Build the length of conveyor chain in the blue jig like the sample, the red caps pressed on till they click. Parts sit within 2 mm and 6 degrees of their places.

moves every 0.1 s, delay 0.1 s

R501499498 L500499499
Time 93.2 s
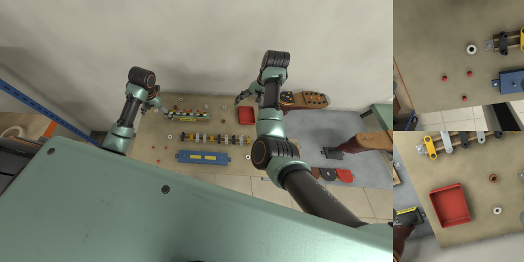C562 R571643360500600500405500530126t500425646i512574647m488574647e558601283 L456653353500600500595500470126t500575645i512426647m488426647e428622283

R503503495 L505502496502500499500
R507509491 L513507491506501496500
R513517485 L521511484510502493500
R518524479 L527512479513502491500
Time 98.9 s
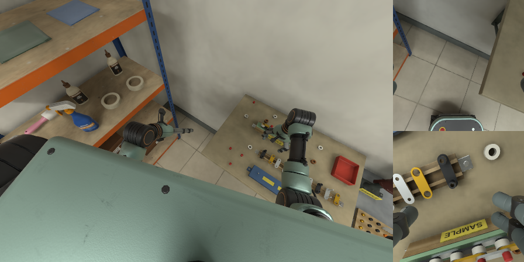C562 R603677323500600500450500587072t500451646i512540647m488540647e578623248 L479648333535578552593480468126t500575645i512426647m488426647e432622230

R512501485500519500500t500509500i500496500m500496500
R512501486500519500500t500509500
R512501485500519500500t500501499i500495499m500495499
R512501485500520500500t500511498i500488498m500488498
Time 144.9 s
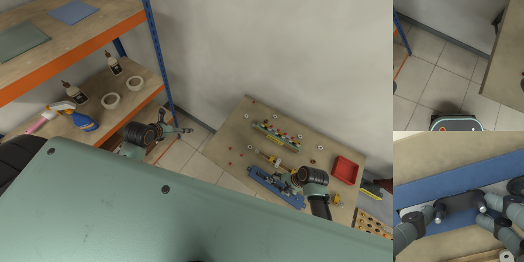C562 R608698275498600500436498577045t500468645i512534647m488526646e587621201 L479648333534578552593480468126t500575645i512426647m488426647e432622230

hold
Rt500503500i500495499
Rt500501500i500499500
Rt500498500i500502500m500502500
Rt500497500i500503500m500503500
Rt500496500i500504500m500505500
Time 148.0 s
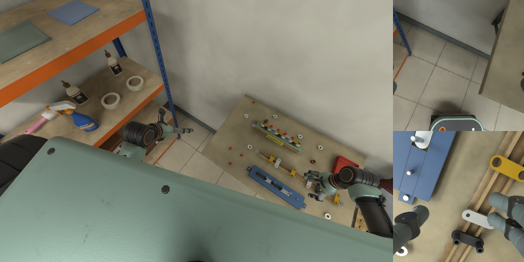C562 R642688272499600501525500597061t500460646i512539646m488538646e612606202 L479648333534578552593480468126t500575645i512426647m488426647e432622230

R523503497500519500500
R523503497500519499500
R523503497500520499500
R523504497500520500500
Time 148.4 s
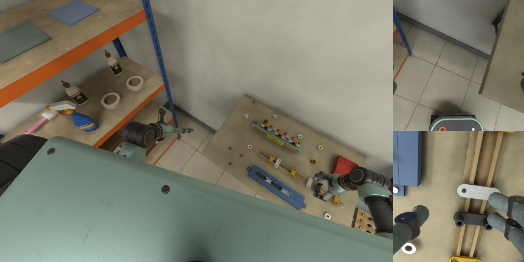C562 R651690271500600500550500586061t500460646i512539646m488538646e614605206 L479648333534578552593480468126t500575645i512426647m488426647e432622230

R522504498500518500500
R520504498500517499500
R515503498500513499500
hold
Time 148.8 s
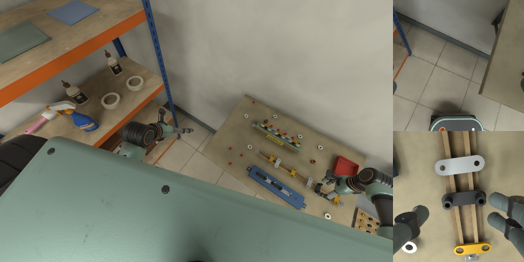C562 R660692270500600500569500572061t500460646i512539646m488538646e616605210 L479648333534578552593480468126t500575645i512426647m488426647e432622230

hold
hold
hold
hold
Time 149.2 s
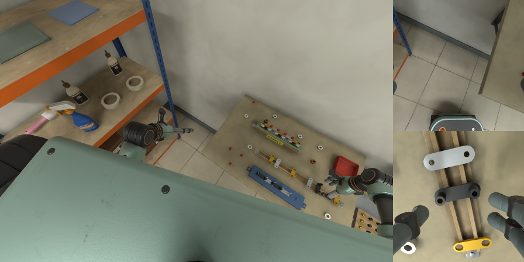C562 R662692269500600500573500568061t500460646i512539646m488538646e616605211 L479648333534578552593480468126t500575645i512426647m488426647e432622230

R498506499
R497514499
R497517499
R499512500
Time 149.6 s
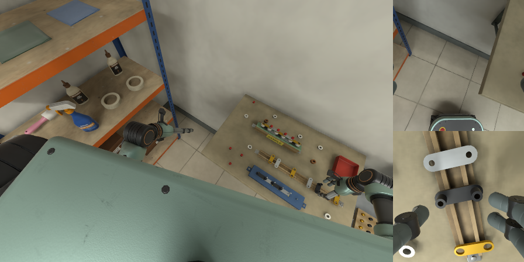C562 R661696269500600500573500568061t500460646i512539646m488538646e614607213 L479648333534578552593480468126t500575645i512426647m488426647e432622230

R499506500
hold
hold
Rt500504500i500496500m500496500
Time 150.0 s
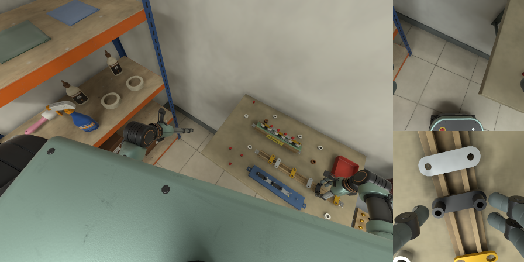C562 R661699269500600500573500569061t500460646i512539646m488538646e613608214 L479648333534578552593480468126t500575645i512426647m488426647e432622230

Rt500512500i500488500m500488500
Rt500512500
Rt500501500i500499500m500499500
Rt500502499i500497500m500501500
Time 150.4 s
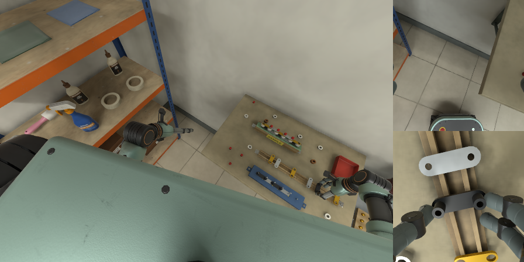C562 R661699269500600500573500569047t500467646i512534647m488529647e613608214 L479648333534578552593480468126t500575645i512426647m488426647e432622230

Rt500505498i500495499m500500499
hold
Rt500507499i500492499m500496500
Rm500497500
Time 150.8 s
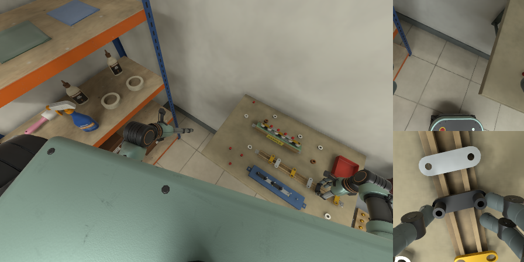C562 R661699269500600500573500569047t500468645i512534647m488529646e613608214 L479648333534578552593480468126t500575645i512426647m488426647e432622230

hold
Ri500491499
Rm500499500
R499495499
R498490499500499500500
R494488498500492500500
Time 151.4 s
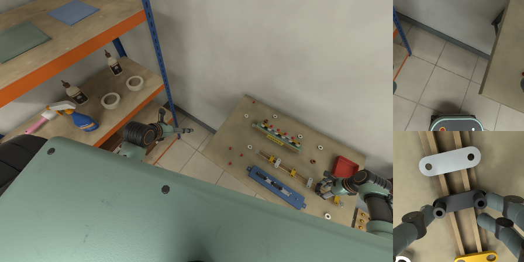C562 R661698269500600500573500569045t500468645i512534647m488527646e614607213 L479648333534578552593480468126t500575645i512426647m488426647e432622230

R489489498500485500500
R485490498500481500500
R484491498500480500500
R484491497500480500500
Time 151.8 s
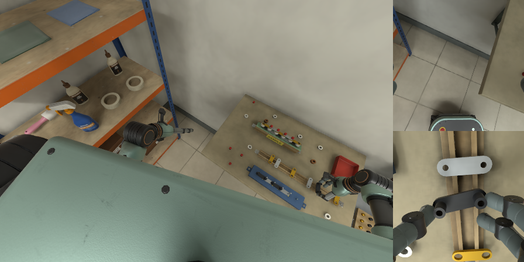C562 R657694269500600500557500582045t500468645i512534647m488527646e614606208 L479648333534578552593480468126t500575645i512426647m488426647e432622230

R484491497500480500500
R484492497501481500500
R484492497501480501500
R484492497500480501500
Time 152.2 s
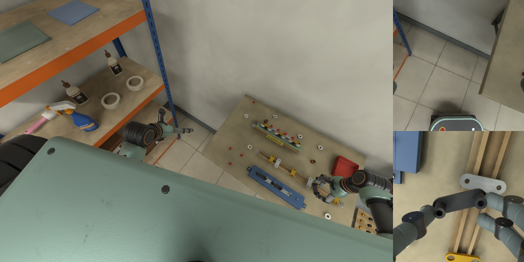C562 R651691268500600501532499595045t500468645i512534647m488527646e614604202 L479648333534578552593480468126t500575645i512426647m488426647e432622230

R484492498500480500500
R484493498500481500500
R484493497500480500500
R484492497500480501500
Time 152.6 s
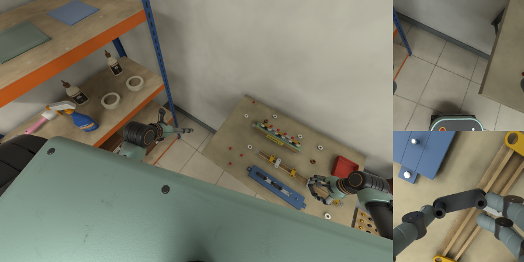C562 R645689267499600501504499600045t500468645i512534647m488527646e614603198 L479648333534578552593480468126t500575645i512426647m488426647e432622230

R484492497501480501500
R484493498501480500500
R484494498500480500500
R483495497500480500500
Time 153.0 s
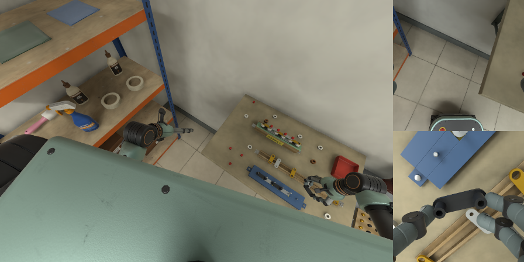C562 R638686267499600501476499597045t500468645i512534647m488527646e614601195 L479648333534578552593480468126t500575645i512426647m488426647e432622230

R483497498500481501500
R484502497500481500500
R485505498501480500500
R485506498501480500500
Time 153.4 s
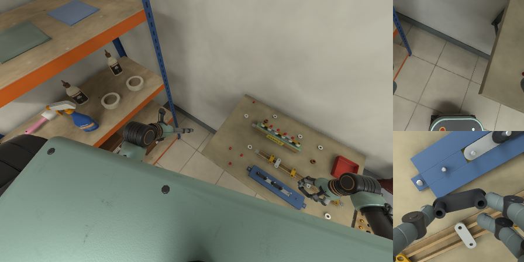C562 R633686266498600501453499588045t500468645i512534647m488527646e613601193 L479648333534578552593480468126t500575645i512426647m488426647e432622230

R486506498500482500500
R491504498500489500500
hold
hold
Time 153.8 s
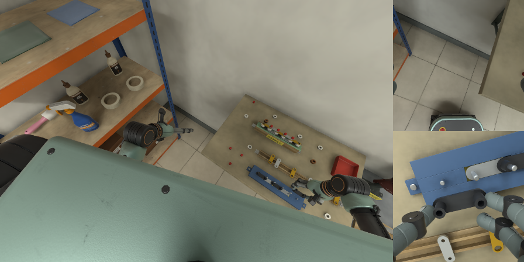C562 R628688265498600501433498574045t500468645i512534647m488527646e610604192 L479648333534578552593480468126t500575645i512426647m488426647e432622230

hold
R496499496
R492499493
R490499492500501500500
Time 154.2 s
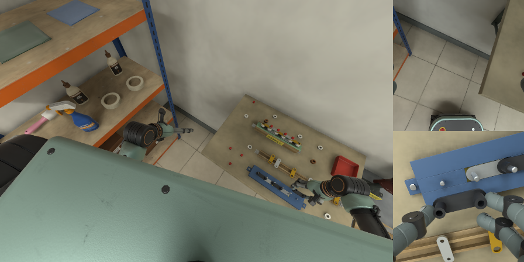C562 R627689264498600501433498575045t500468645i512534647m488527646e610603191 L479648333534578552593480468126t500575645i512426647m488426647e432622230

R491499493
R494500495
R497502498
R499504499
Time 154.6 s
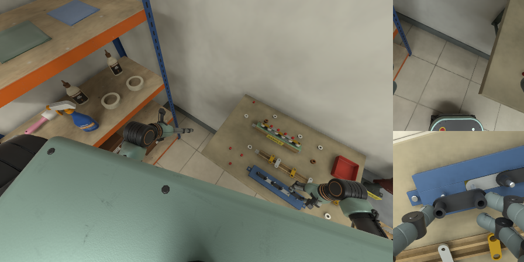C562 R625689262498600501434498575045t500468645i512534647m488527646e609603189 L479648333534578552593480468126t500575645i512426647m488426647e432622230

R499506500
R499509500
R499512500
R499510500
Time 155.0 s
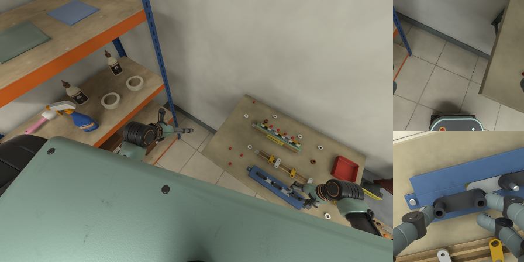C562 R625692262498600501434498575045t500468645i512534647m488527646e606606190 L479648333534578552593480468126t500575645i512426647m488426647e432622230

R499507500
R499507499
R499508499
R500506500
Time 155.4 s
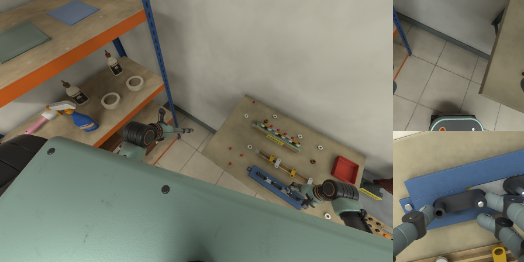C562 R625696262498600501434498575045t500468645i512534647m488527646e604608191 L479648333534578552593480468126t500575645i512426647m488426647e432622230

R499503500
R499501500
hold
hold
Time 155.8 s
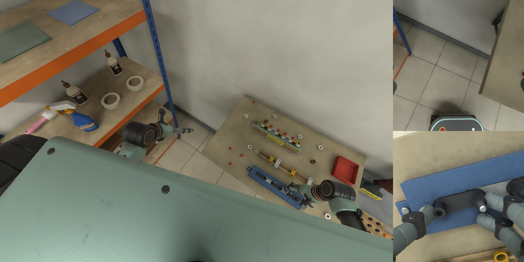C562 R625698262498600501434498575045t500468645i512534647m488527646e603609192 L479648333534578552593480468126t500575645i512426647m488426647e432622230

hold
Rt500503500i500495499
Rt500499500i500499500
Rt500498500i500502500m500502500
Rt500497500i500503500m500503500
Rt500497500i500504500m500505500
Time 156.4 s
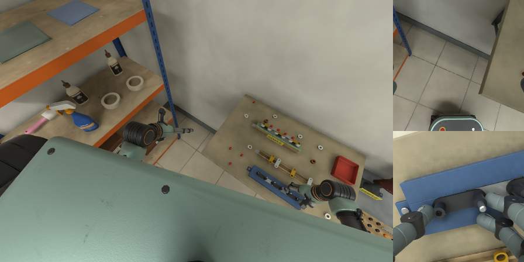C562 R625698262498600501434498575049t500466646i512536647m488528646e603609192 L479648333534578552593480468126t500575645i512426647m488426647e432622230

Rt500495500i500505500m500509500
Ri500502500
Rm500506501
Ri500499500
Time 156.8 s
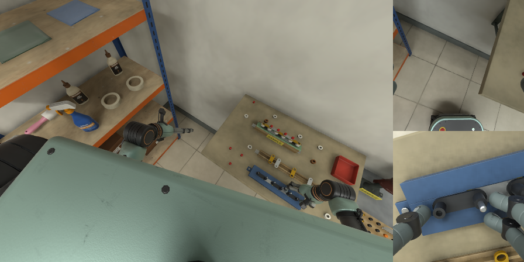C562 R625698262498600501434498575058t500462646i512539647m488535646e603609192 L479648333534578552593480468126t500575645i512426647m488426647e432622230

hold
R500496499m500501500
R500491499
R499485500
R498480500
